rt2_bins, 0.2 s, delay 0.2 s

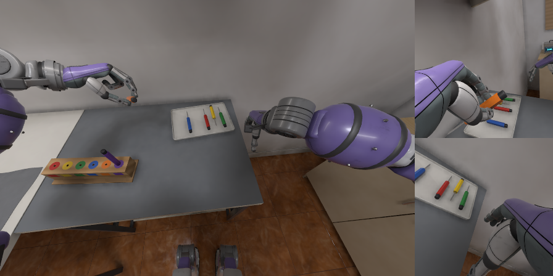R 457 -158 915, 0 0 -100, 100 0 0, 96, tips 15 -12 123, 21 106 124, 4 106 125, -13 107 122. L 486 228 1059, -1 -56 -83, -73 57 -37, 12, tips 15 -32 124, 24 -60 125, 6 -59 125, -10 -42 56. Base. Head 0 54. Camera 153 0 1319, 58 0 -81, 0 -100 0

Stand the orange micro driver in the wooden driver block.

0 128 128 128 128 128 128 0 128 128 128 128 128 128 128 128 128 128 128 128 119 138 129 110 136 145 254 128 128 128 128 128 128 128 128 128 128 128 128 128 128 128 128 128
